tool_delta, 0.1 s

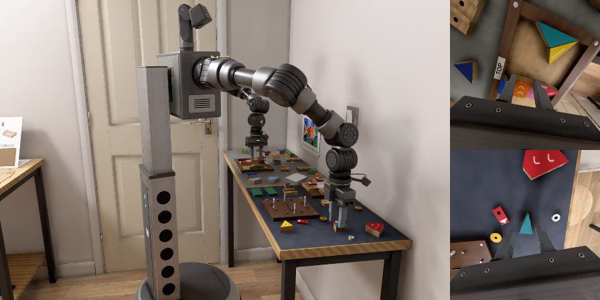R 362 493 1048, 0 100 0, 27 0 -96, 41. L 163 482 1803, 0 100 0, -96 0 -26, 35. Base. Camera 527, 0 23 97, 100 1 0

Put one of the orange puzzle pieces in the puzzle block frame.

R500500506 L499501502500500500495 B500500500
